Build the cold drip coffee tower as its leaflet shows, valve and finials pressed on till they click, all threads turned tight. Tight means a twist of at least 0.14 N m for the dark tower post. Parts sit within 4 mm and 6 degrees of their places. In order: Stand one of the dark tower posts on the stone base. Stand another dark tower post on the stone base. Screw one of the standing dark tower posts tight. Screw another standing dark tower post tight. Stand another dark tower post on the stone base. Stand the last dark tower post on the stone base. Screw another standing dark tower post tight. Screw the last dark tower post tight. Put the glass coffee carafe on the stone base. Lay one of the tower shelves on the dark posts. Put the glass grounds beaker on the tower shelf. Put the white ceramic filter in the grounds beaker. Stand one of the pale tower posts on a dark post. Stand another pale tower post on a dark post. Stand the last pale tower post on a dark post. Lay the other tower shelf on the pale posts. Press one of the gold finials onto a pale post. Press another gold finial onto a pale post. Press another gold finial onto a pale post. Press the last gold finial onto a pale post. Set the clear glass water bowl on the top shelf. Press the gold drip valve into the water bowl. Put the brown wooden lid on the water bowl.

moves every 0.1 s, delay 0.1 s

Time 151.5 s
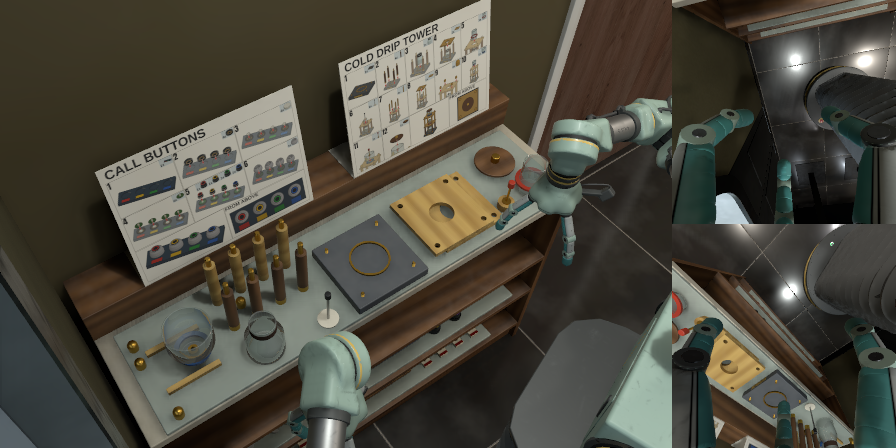C552 R602775459500600500440500420142t500418647i571541647m429541647e663735489 L500770354500600500560500580080t500554647i539477647m461478647e500726285

Lt500492500i489506500m511506500
R501499499 Lt500489500i489506500m511506500
L501498499t500488500i495503500m505503500
Lt500487500i495503500m505503500
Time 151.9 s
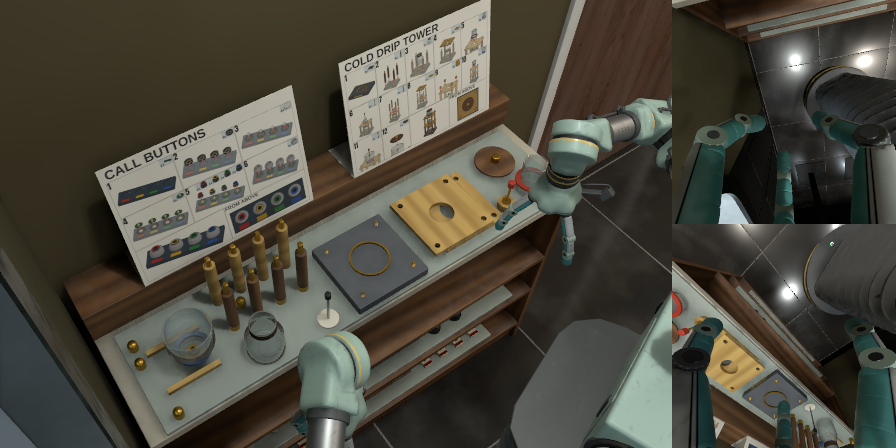C552 R602775459500600500440500420142t500418647i571541647m429541647e663735489 L500770354500600500560500580053t500542647i527484647m473485647e500726285

Lt500487500
Lt500495498i492505497m508505497
L501498499t500487495i481511491m519511491
Lt500497500i501500500m499500500
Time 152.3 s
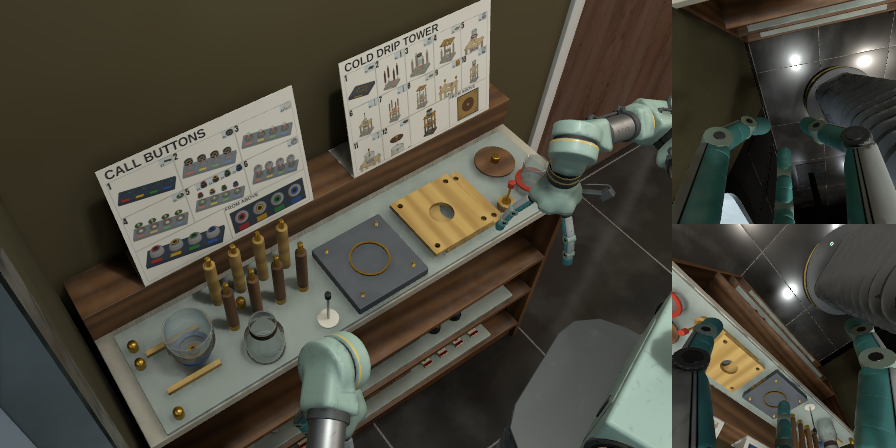C552 R602775459500600500440500420142t500418647i571541647m429541647e663735489 L500769354500600500560500580035t500529646i521488645m480488645e500726285

Li506497503
Lm490494504 B501500499
B506500493
B514500483
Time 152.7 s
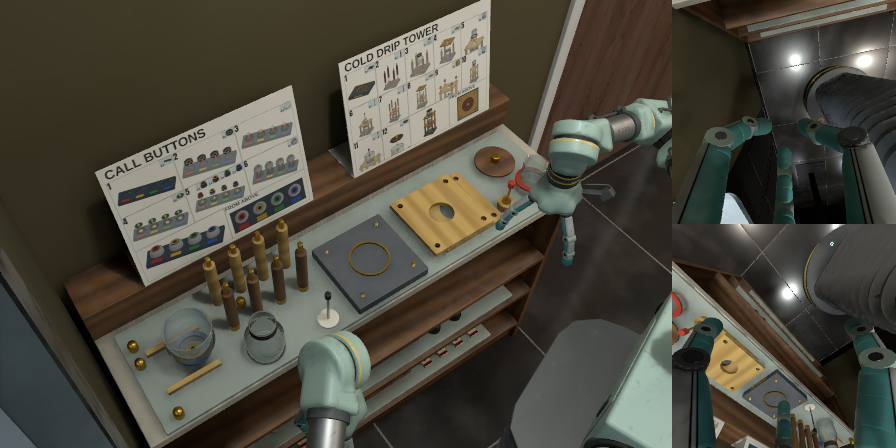C552 R603775459500600500440500420142t500418647i571541647m429541647e663735489 L500769354500600500560500580035t500526647i522488647m478488646e500726285

B524499471
B533498459
B541497450
B547497442
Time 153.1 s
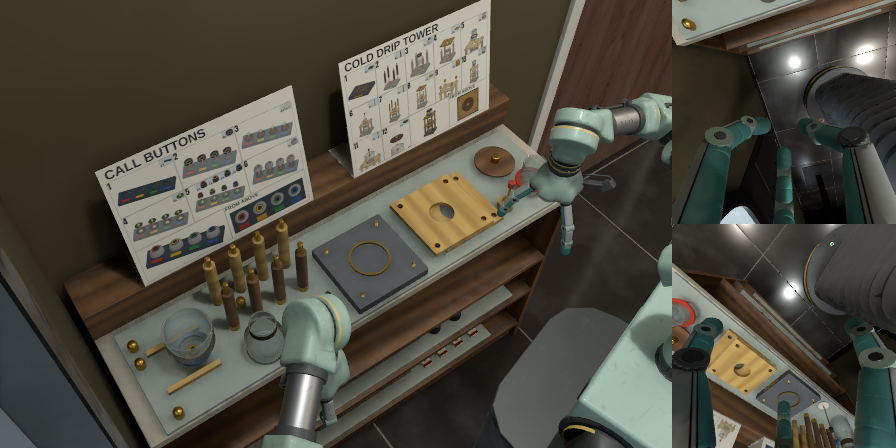C552 R604775468500600500433500426142t500418647i571541647m429541647e666735492 L493769373500600500567500574036t500526647i523487647m477487646e489726301

B552496437
B554496434
B554496433
B553496434
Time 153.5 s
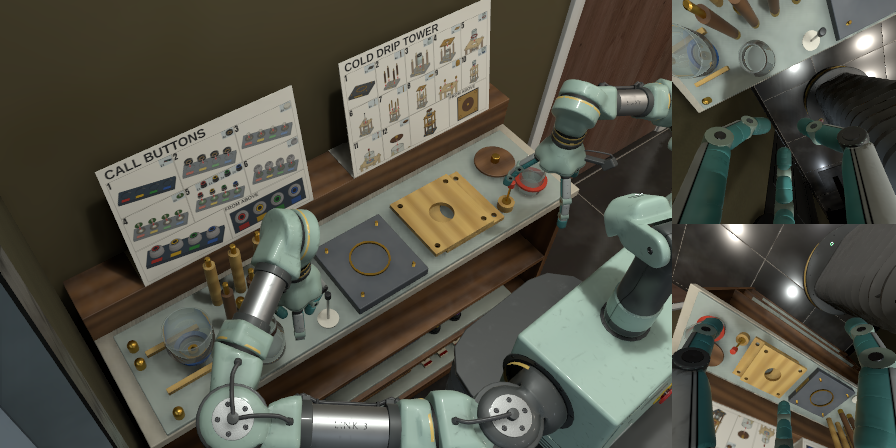C552 R610775485500600500421500439142t500418647i571541647m429541647e676735497 L483769412500600500579500561036t500526647i523487647m477487646e467726341

B550496439
B545497445
B538498453
L502498497 B530498463
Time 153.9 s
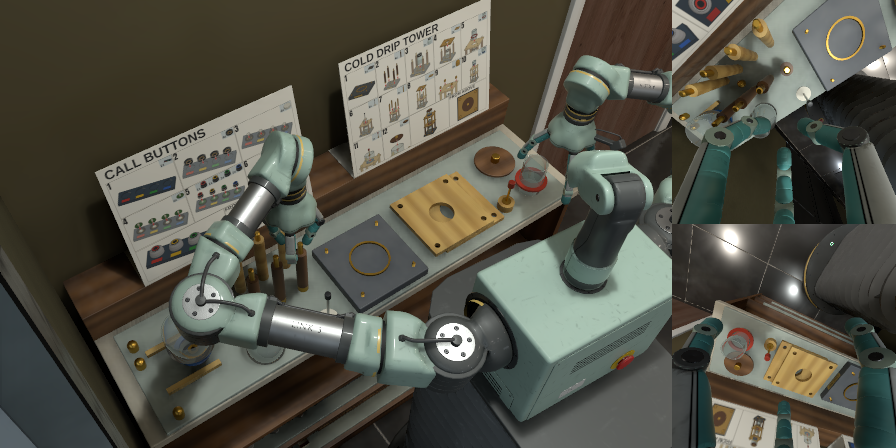C552 R619775500500600500411500454142t500418647i571541647m429541647e686735500 L481769450500600500589500546036t500526647i523487647m477487646e453725383

B521499475
B511500486
hold
hold
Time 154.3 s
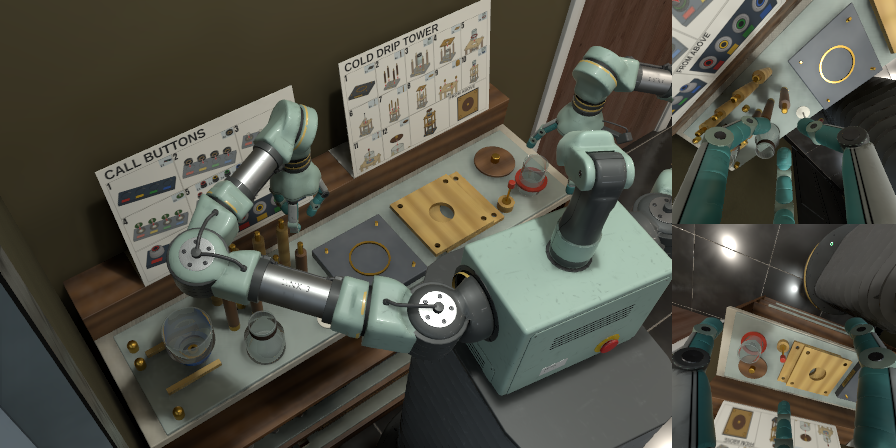C552 R624775505500600500409500460142t500418647i571541647m429541647e691735501 L483769464500600500592500540036t500526647i523487647m477487646e449725403

hold
hold
hold
hold
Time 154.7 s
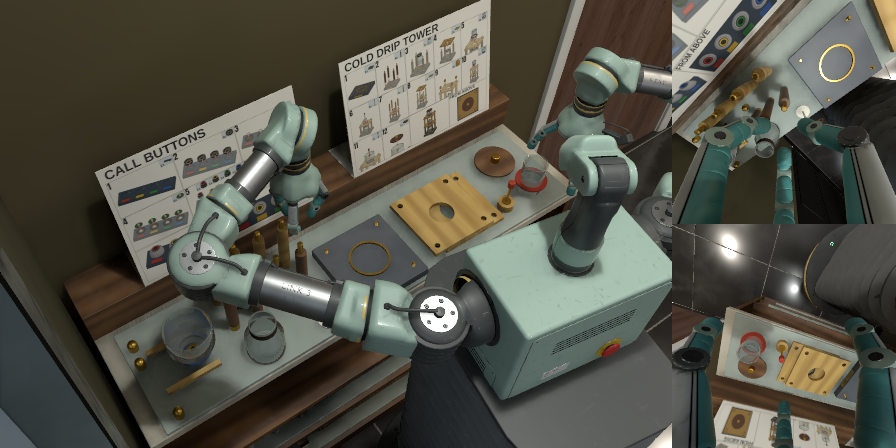C552 R624775504500600500409500459142t500418647i571541647m429541647e691735501 L483769463500600500592500540036t500526647i523487647m477487646e449726404

hold
hold
hold
hold
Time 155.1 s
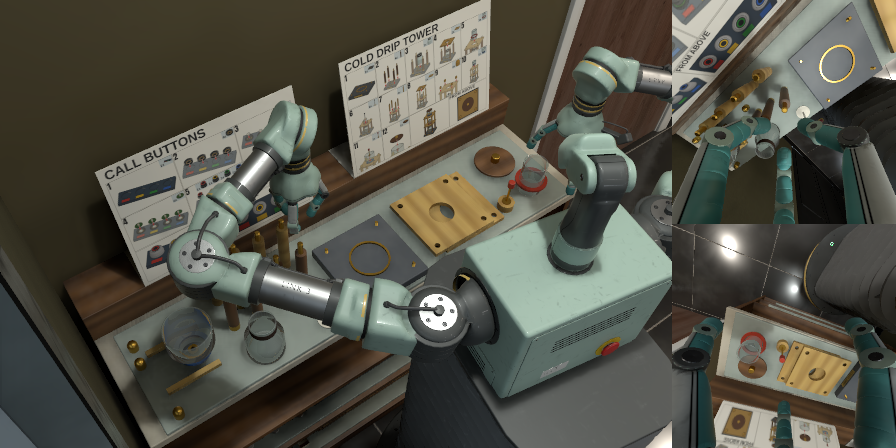C552 R623775504500600500409500459142t500418647i571541647m429541647e691735501 L483769464500600500592500540036t500526647i523487647m477487646e449726404

hold
Rt500501500i499500500m501500500 L500501499
Rt500509500i492496500m508496500 L500513498500496500500
Rt500512500i490494500m510494500 L501526498500493500500
Rt500511500i491494500m509494500 L501535498500492500500
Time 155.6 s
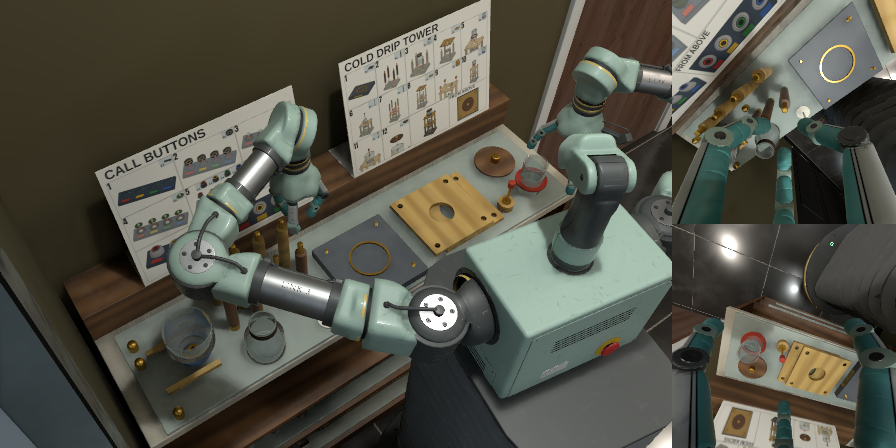C552 R623775504500600500409500459141t500421647i568540647m432540647e691735501 L483770464500600500591500541036t500526647i523487647m477487646e449726404

Rt500508499i491495499m509495499 L500536498500493500500
Rt500506500i491495500m509495500 L500526498
Rt500505500i491495500m509495500
Rt500506500i490494500m510494500
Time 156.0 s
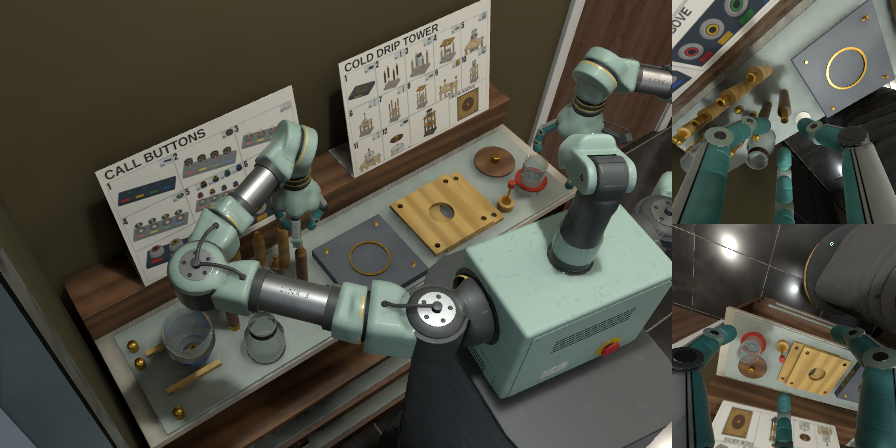C552 R623775504500600500409500459113t500434647i555532647m445532647e691735501 L483781463500600499588500548036t500526647i523487647m477487646e448732403

Rt500507500i490494500m510494500
Rt500508500i490494500m510494500
Rt500508500i490494500m510494500
Rt500508500i490494500m510494500
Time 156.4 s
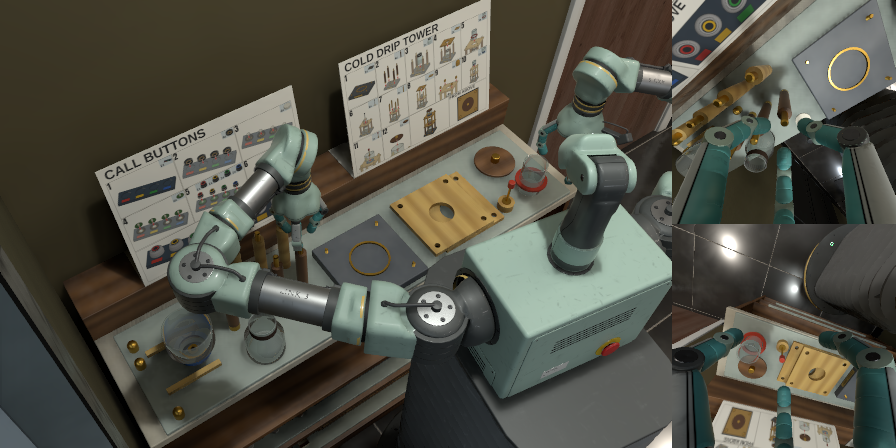C552 R624775504500600500409500459090t500442647i544525647m456525647e691735501 L483782463500600500587500548036t500526647i523487647m477487646e448733403

Rt500508500i490494500m510494500
R501498498t500508500i489494500m511494500
Rt500512500i489494500m511494500
Rt500512500i495497500m505497500
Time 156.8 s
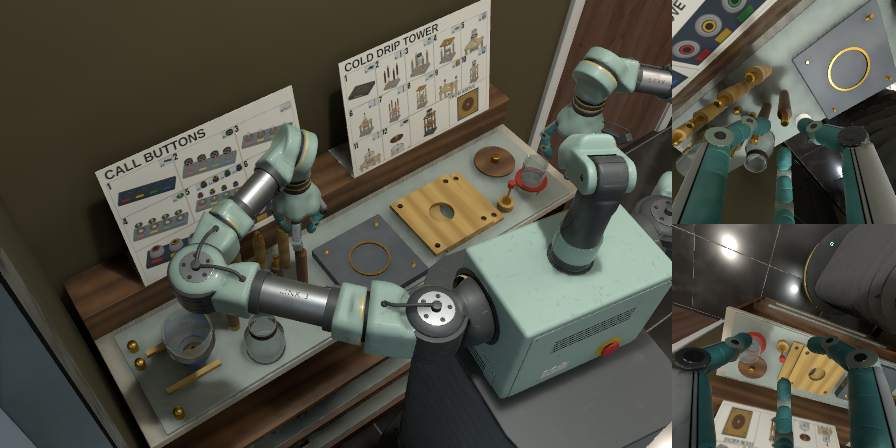C552 R623775504500600500409500459064t500453647i532518647m468518647e691735501 L483783463500600500587500548036t500526647i523487647m477487646e448733403

Rt500512500i495497500m505497500
Rt500512500
Rt500504499i493496498m507496498
Rt500512496i482489492m518489492
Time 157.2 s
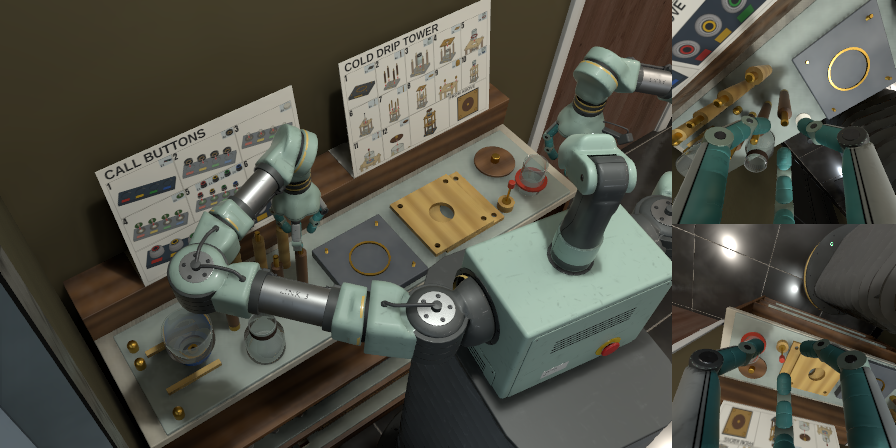C552 R624775504500600500409500460043t500468647i524514647m476514647e691735501 L483782463500600500587500548036t500526647i523487647m477487646e448733403

Rt500503499i497498499m503498499 L501504499
Rt500510497i491495496m509495496 L501512499
Rt500498502i509506504m491506504 L501521499
Ri508505503m492505503 L500527499
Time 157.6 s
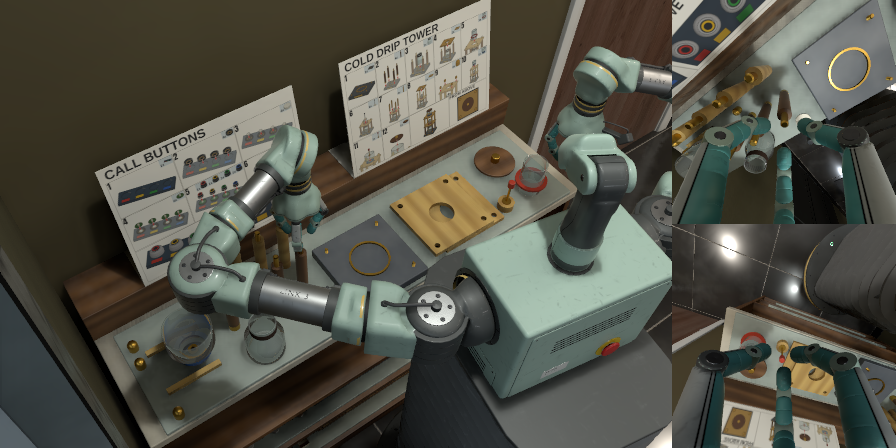C552 R624775504500600500409500460023t500476645i515508643m485508644e691735501 L483784463500600500588500548036t500526647i523487647m477487646e448734403

L500529499
L500529499
L500528499
L501527499501500500500
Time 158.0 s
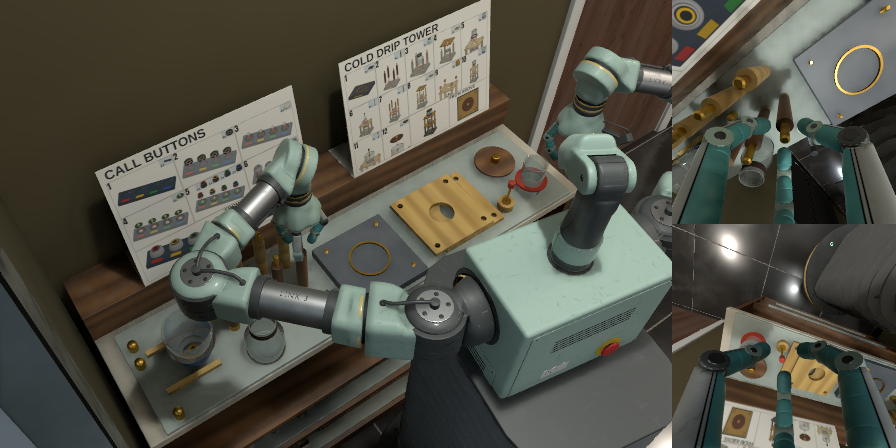C552 R624775504500600500409500460035t500474646i522513646m478513646e691735501 L483793463500600499587500548036t500526647i523487647m477487646e448739402

L501522499
L501514499
hold
hold
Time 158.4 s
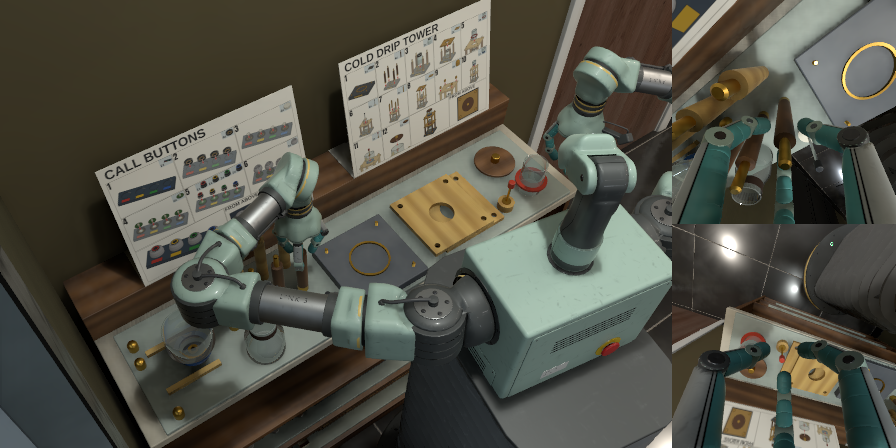C552 R624775504500600500409500459036t500474646i522513646m478513646e691735501 L483801463500600500587500548036t500526647i523487647m477487646e448743402

hold
hold
Lt500491500i492504500m507504500
Lt500488500i489506500m510505500
Lt500489500m510506500
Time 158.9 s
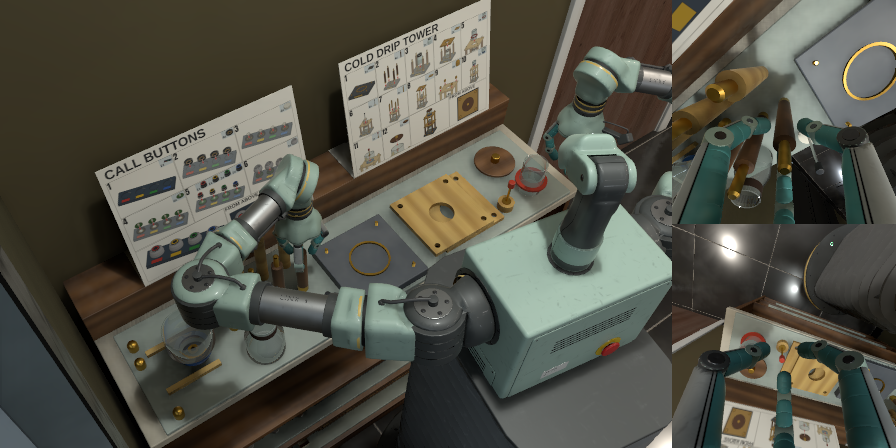C552 R624775504500600500409500459036t500474646i522513646m478513646e691735501 L483801463500600500587500548033t500524647i522488647m478488646e448743402

Lt500496498i494503497m505503498
L500499499t500486492i481511488m518511489
Lt500477485i471517477m528517478
Lt500475485i469518476m530517477
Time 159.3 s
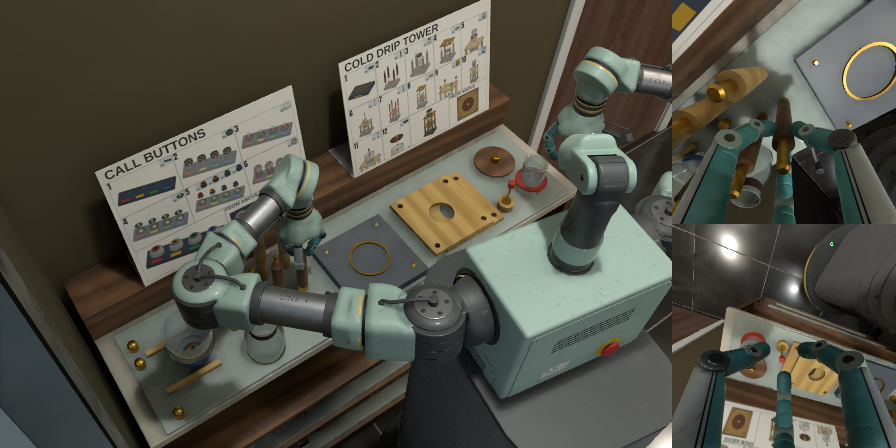C552 R624775504500600500409500459036t500474646i522513646m478513646e691735501 L483801463500600500587500548020t500517647i515491647m484491647e448743402

Lt500474483i467519473m532518474
L502490500t500473483i466519472m533519474
L504476502m533519473
L512461510
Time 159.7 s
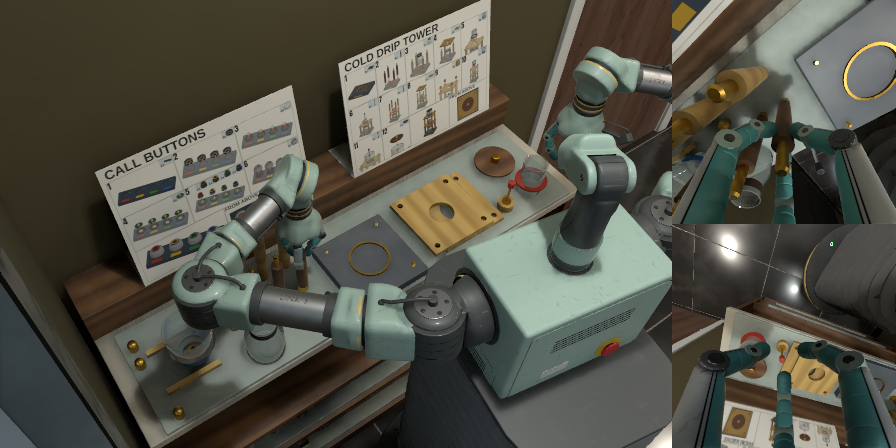C552 R624775504500600500409500459036t500474646i522513646m478513646e691735501 L483801463500600500587500549018t500516645i515491646m484491646e448743402

L525452522
L540456536
L553468547
L560483554
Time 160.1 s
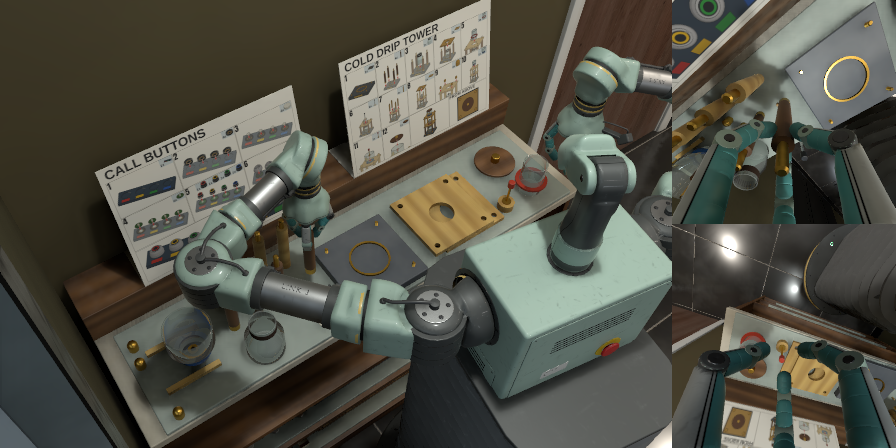C552 R624774504500600500409500460036t500474646i522513646m478513646e691735501 L489788469500600501587500548018t500516645i515491646m484491646e450737411

R500499499 L563493557
L563500557
L562504556e549505568
R500498498 L555509549e547511558
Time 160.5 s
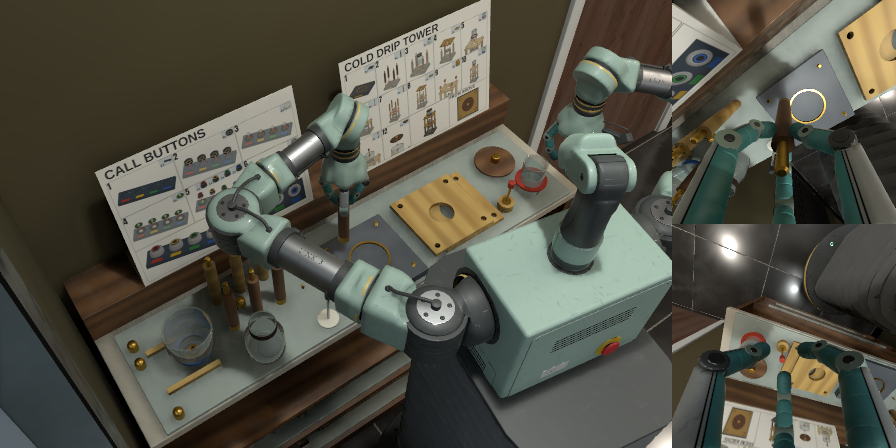C552 R624775504500600500409500460036t500474646i522513646m478513646e691735501 L508785487500600500587500548018t500516645i515491646m484491646e462734435

L544514538
L529515525
hold
L505504504
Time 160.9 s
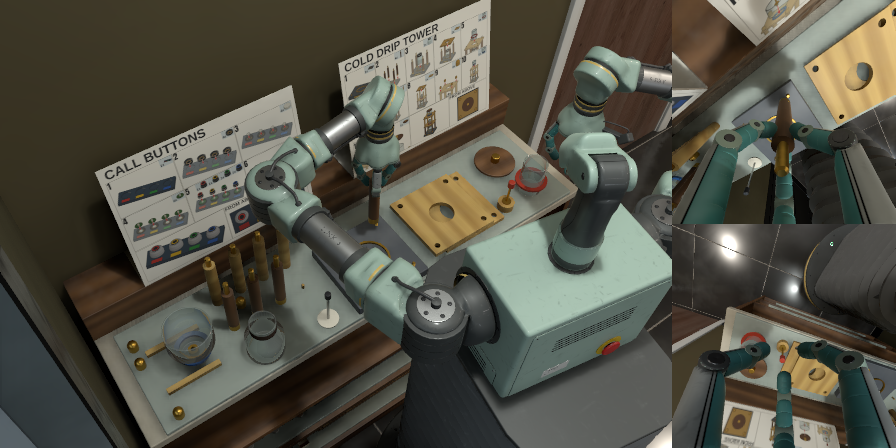C552 R624775504500600500409500459036t500474646i522513646m478513646e691735501 L524789501500600499587500548018t500516645i515491646m484491646e475737451

L501500500501501500500
hold
hold
L499501499
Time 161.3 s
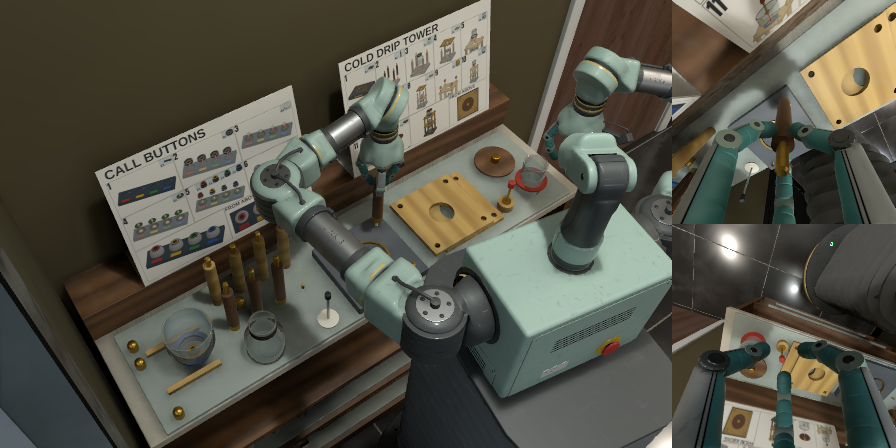C552 R624774504500600500409500459036t500474646i522513646m478513646e691735501 L525790502500600500588500548018t500516645i515491646m484491646e477738452

L499504498i467520472m533518473
L498507498
L499508498
L499508498
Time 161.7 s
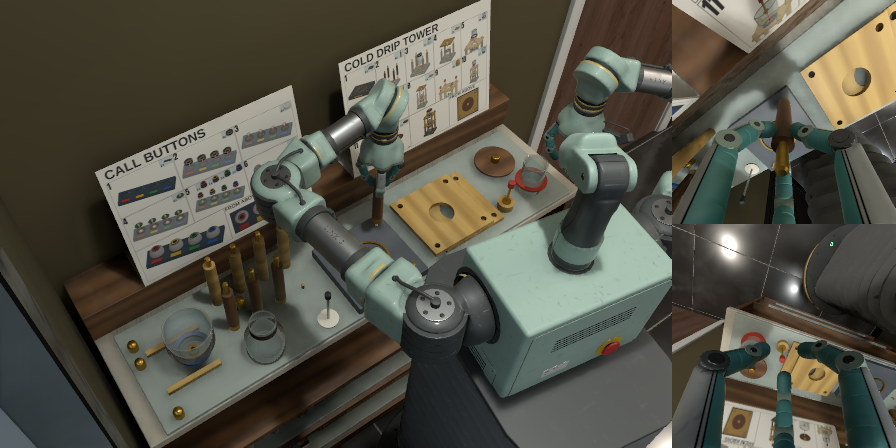C552 R624775504500600500409500460036t500474646i522513646m478513646e691735501 L525792502500600500588500548018t500516645i515491646m485491646e476739452

L500507499
L500505499
hold
hold
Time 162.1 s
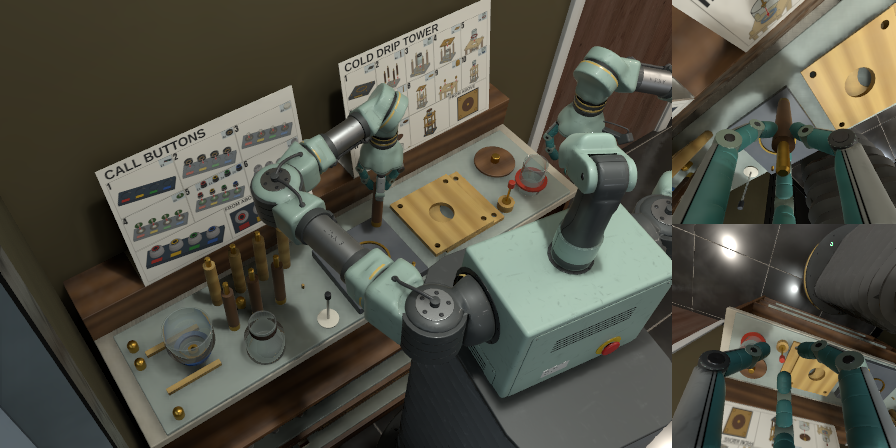C552 R624774504500600500409500459036t500474646i522513646m478513646e691735501 L525794502500600500588500548018t500516646i515491646m485491646e476741452

hold
L499501499500524500500
L500501499500548500500
L500501499500568500500
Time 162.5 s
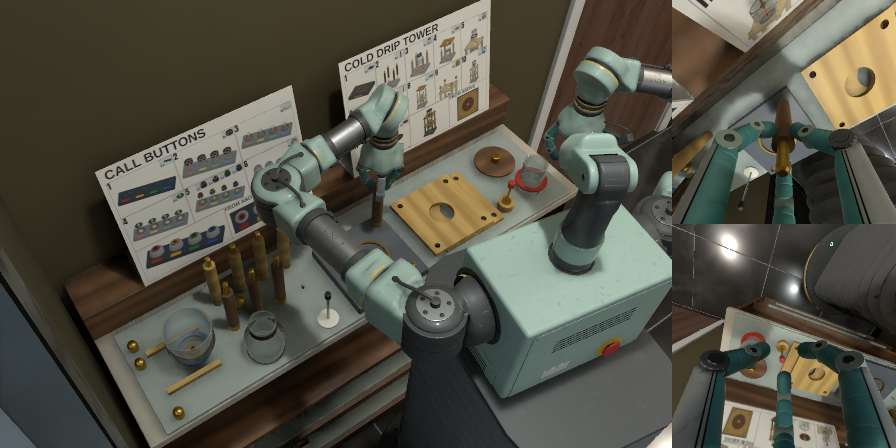C552 R624774504500600500409500459036t500474646i522513646m478513646e691735501 L525794502500600500590500544018t500516645i515491646m485491645e476741452

L500501500500576500500e501486501
L500501500500579500500
L500501500500580500500
L500501500500580500500
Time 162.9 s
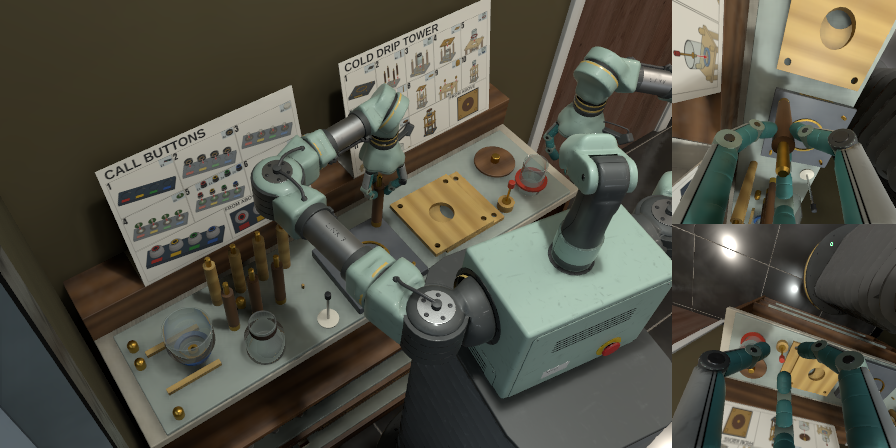C552 R624774504500600500409500459036t500474646i522513646m478513646e691735501 L525794502500600500595500470018t500516645i514491646m484491645e476735452

L500501500500576500500
L500501500500556500500
L500501500500533500500
hold
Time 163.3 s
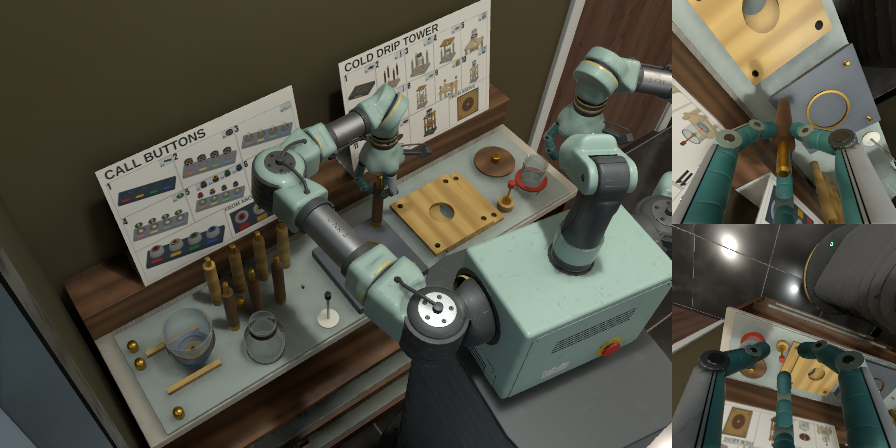C552 R624774504500600500409500459036t500474646i522513646m478513646e691735501 L525794502500600500544500410018t500516646i514491646m484492645e477730452

hold
hold
hold
Lt500486493i482511489m519510489
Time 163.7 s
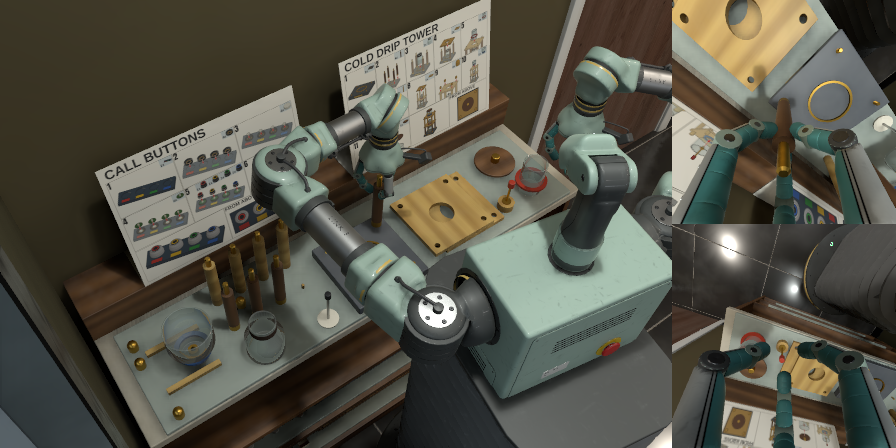C552 R624774504500600500409500459036t500474646i522513646m478513646e691735501 L525794502500600500532500405018t500516646i515492646m484492646e477729452

L500501501t500499500i499500500m501500500
Lt500501500i501499500m499499500
L500499500t500502500i502498500m498498500
L500486500t500502499i503498500m498498500
L499467499t500505499i506497500m496497500
L498445497501497500500t500506499m496497500e501469495
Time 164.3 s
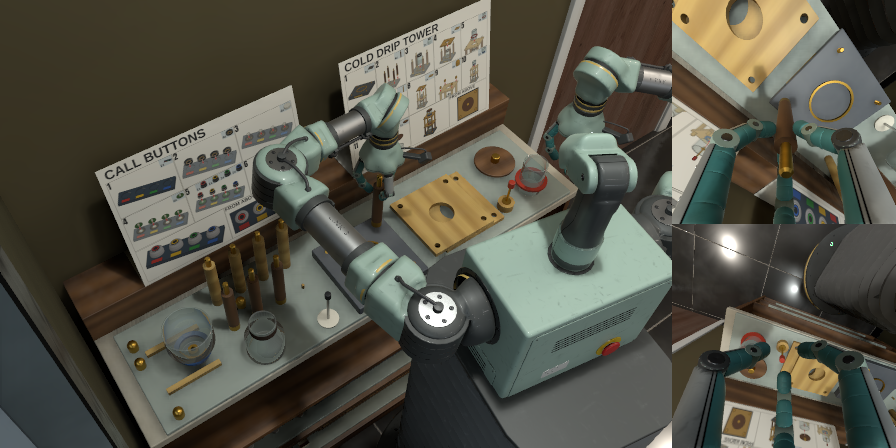C552 R624775504500600500409500460036t500474646i522513646m478513646e691735501 L525794503500600500532500405025t500521646i517490646m481490646e477728452

L492433491500492500500t500505500i504498500e498464490
L477442477500474500500t500502501
L460460463500455500500
L446482451500439499500
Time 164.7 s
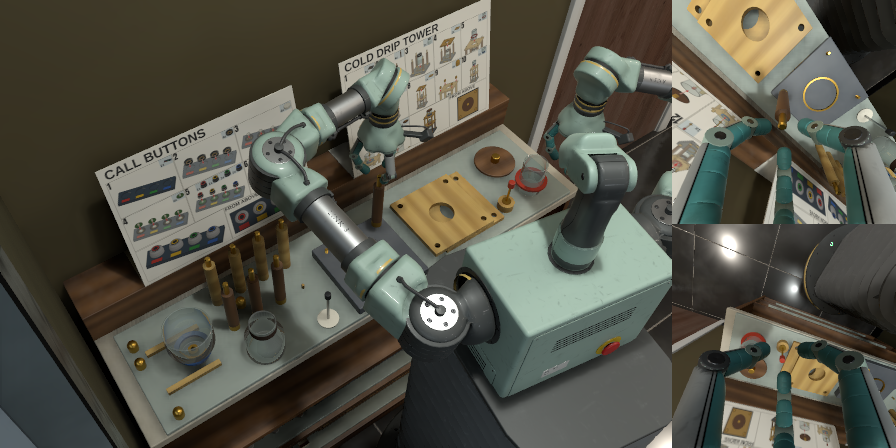C552 R624774504500600500409500460036t500474646i522513646m478513646e691735501 L523776501500600500540500408036t500526646i522487646m477487646e476718448

L438496445500431499500
L436504443500428500500
L436508442499427500500
L437508443499426500500
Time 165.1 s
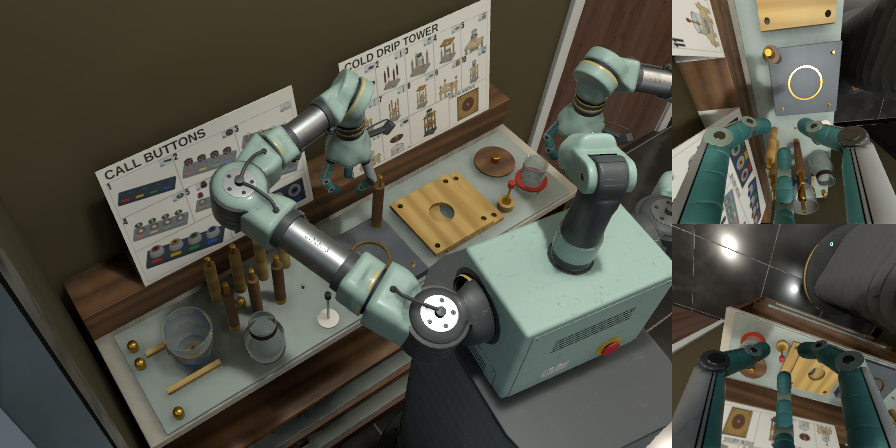C552 R623774504500600500409500459036t500474646i522513646m478513646e691735501 L505773485500600501590500456036t500526647i522487646m477487646e461719430

L437509442499426500500
L438509443500427500500
L441511446500431500500
L452517456500444500500
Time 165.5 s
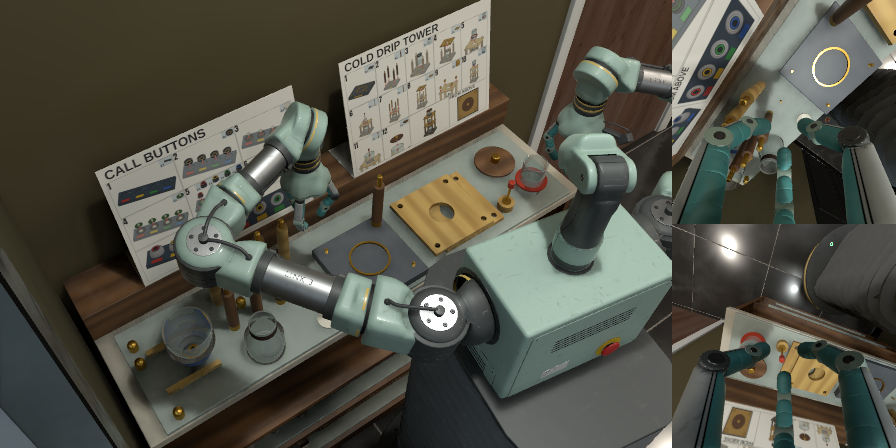C552 R624774504500600500409500460036t500474646i522513646m478513646e691735501 L485776467500600501594500535036t500526647i522487646m477487646e450726406

L465521468499459500500
L481517482499477500500
L491510492499489501500
L498503497
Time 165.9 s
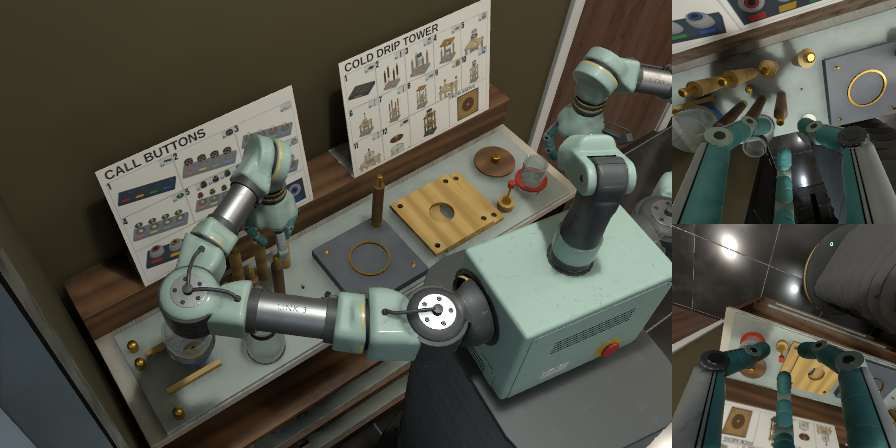C552 R623774504500600500409500459036t500474646i522513646m478513646e691735501 L471782455501600500563499578036t500526647i522487646m477487646e446731390

hold
hold
hold
hold
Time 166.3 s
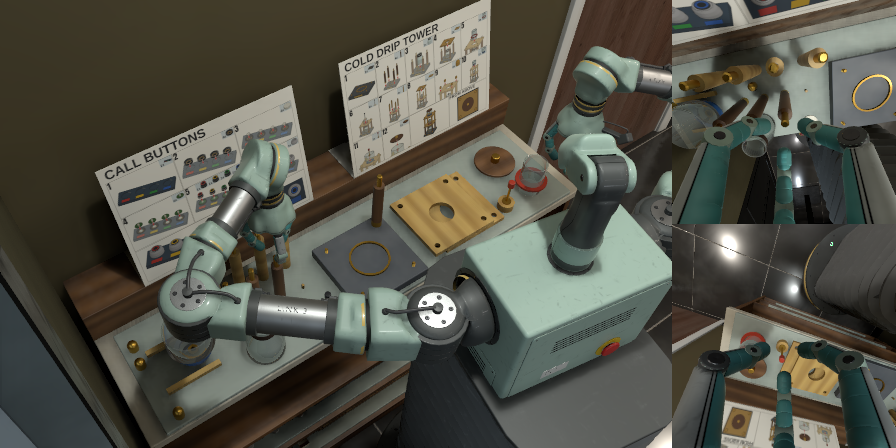C552 R624774504500600500409500459036t500474646i522513646m478513646e691735501 L470783455500600500560500580036t500526647i522487646m477487646e446732389

L501507499
L501516500
L501525499
L501528499501500500500
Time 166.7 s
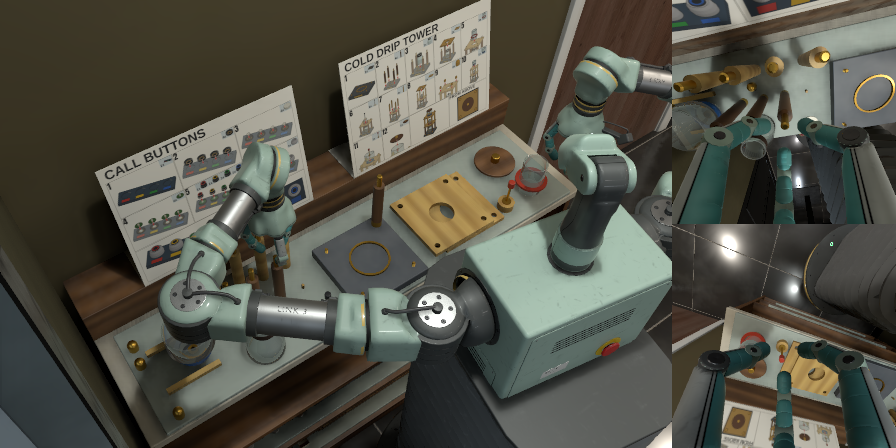C552 R624774504500600500409500459036t500474646i522513646m478513646e691735501 L471786455500600500560500580036t500526647i522487646m477487646e446733389

L500529499
L500529499
L501528499
L501526499
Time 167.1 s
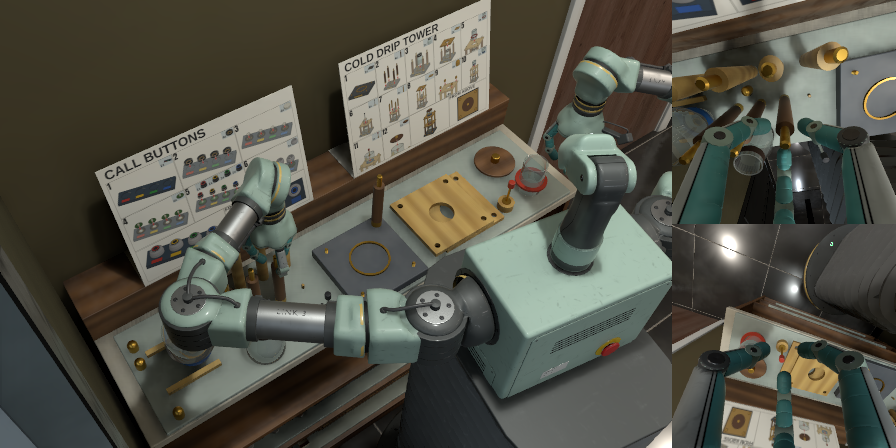C552 R623774504500600500409500459036t500474646i522513646m478513646e691735501 L470795455500600500560500580036t500526647i522487646m477487646e446737389

L501518499
hold
hold
hold
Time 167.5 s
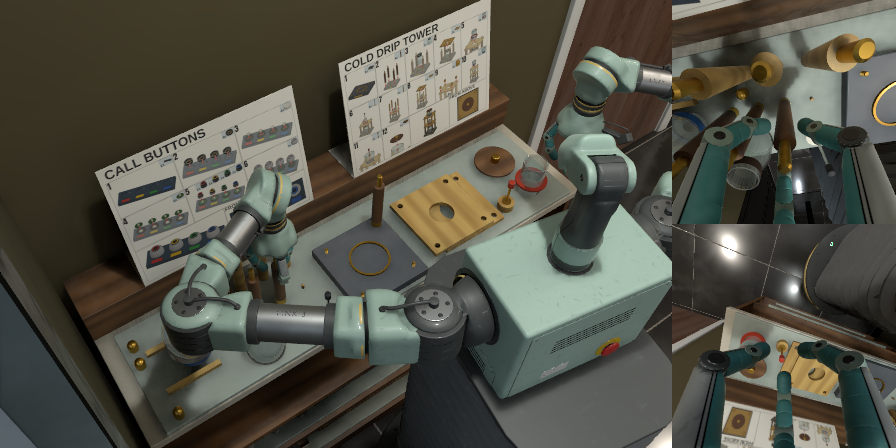C552 R623774504500600500409500460036t500474646i522513646m478513646e691735501 L471801455500600500560500580036t500526647i522487646m477487646e446740389

hold
Lt500496500i497502500m503501500
Lt500488500i490505500m509505500
Lt500488500i490505501m509505501
Lt500495500i494503500m509505500
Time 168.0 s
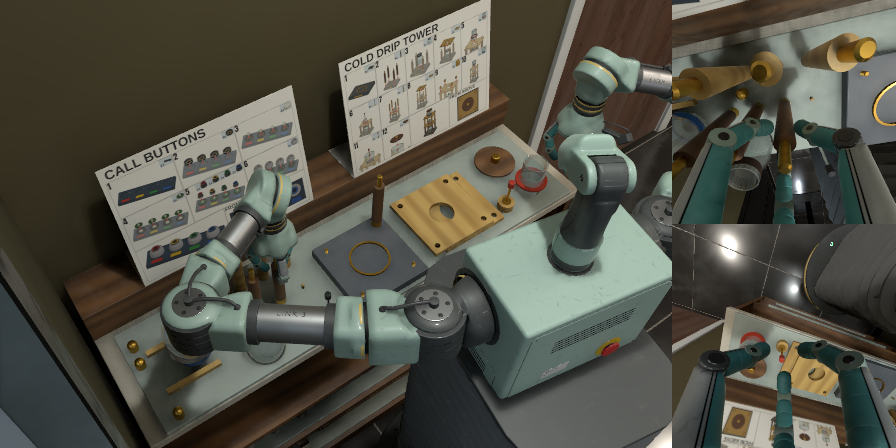C552 R623774504500600500409500459036t500474646i522513646m478513646e691735501 L471801455500600501560500580024t500519647i517490647m482489646e446740389

Lt500495498i494504497m506504497
Lt500484491i481512487m519511487
Lt500475484i470517477m529517477
Li471516479m528516479
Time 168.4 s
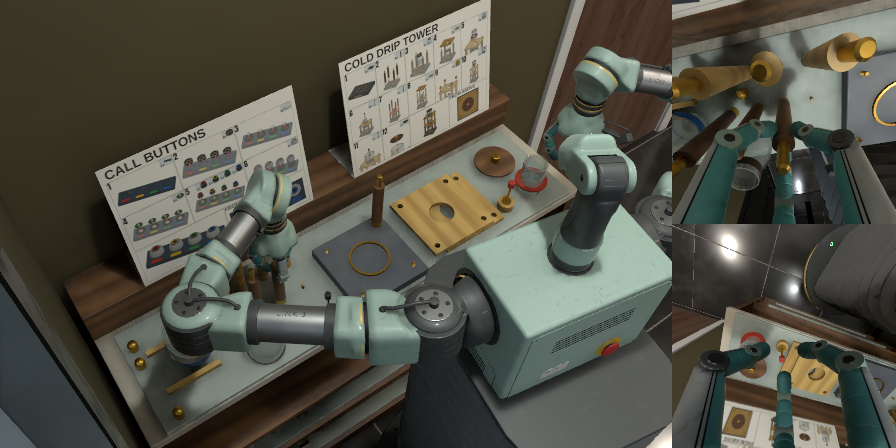C552 R623774504500600500409500459036t500474646i522513646m478513646e691735501 L471801455500600500560500580019t500516647i515492646m484491646e446740389

R494499499500490500500 L503491499500495500500t500474484i468518475m531518476
R481498498500471500500 L508477499500488500500t500473483i467519472m533520473
R467497498500452500500 L518466499500473500500i466519471m533520472
R457496498500438500500 L530464499500455500500t500473482i466519472
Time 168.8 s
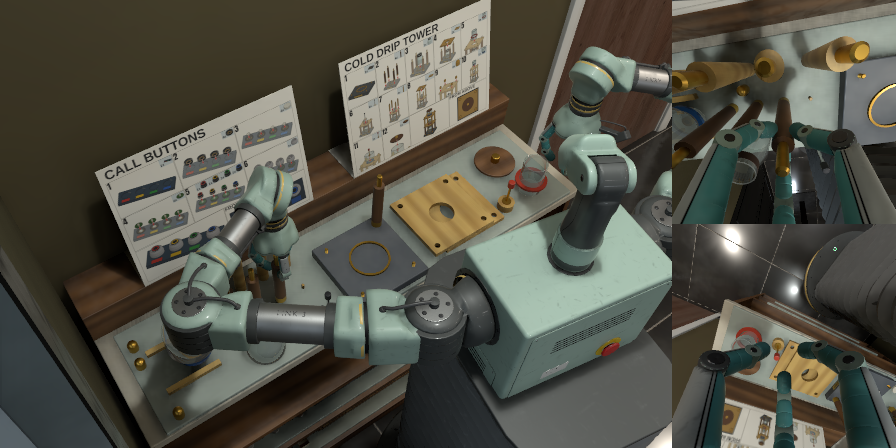C552 R620774504500600500416500445036t500474646i522513646m478513646e689734502 L472798455500600501554500584018t500515646i515492646m484490646e446739389

R453497498500431500500 L539469499500440499500
R452497498500428500500 L545476498500431499500
R452496498500428501500 L547483497500427499500
R452496498500427501500 L548489497499426500500
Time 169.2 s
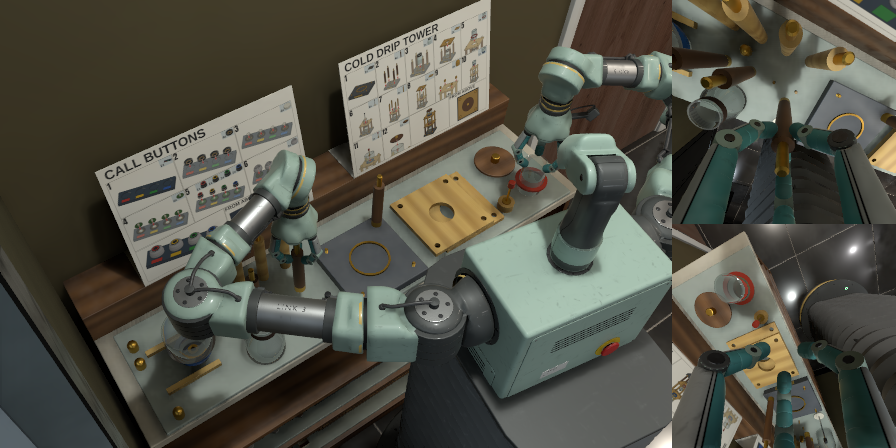C552 R606774504501600500476500403036t500474646i522513646m478513646e675730510 L484789455500600501494499600018t500515645i515492646m484490646e447738394

R452496498500427501500 L548493497499426500500
R451496498500427501500 L547495498499426500500e511523543
R451496498500428501500 L547497498500426500500
R451496497500428501500 L547499498500426500500
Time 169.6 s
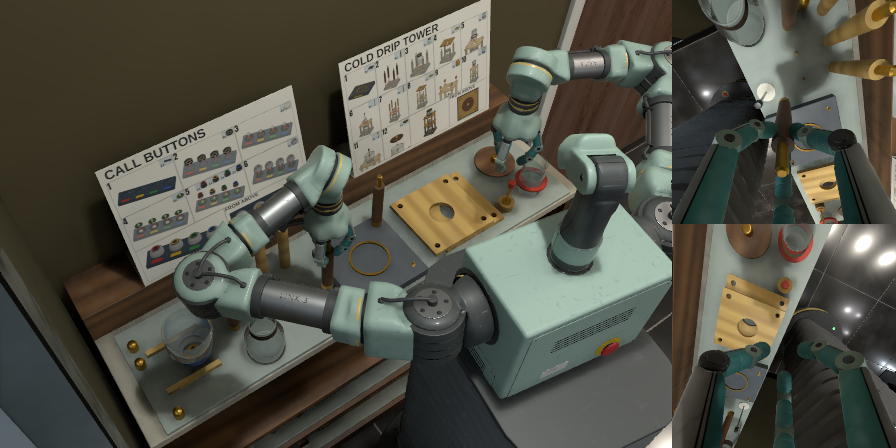C552 R590773503501600499553499415036t500474646i522513646m478513646e660725515 L498787454499600500424500565018t500515645i515492646m484490646e449742405

R452497497500427501500 L545503498500430500500
R452496497500427501500 L541509498500438499500e518520537
R452496498501427501500 L531511498500453499500e514512526
R452496498501427501500 L519508498500471500500
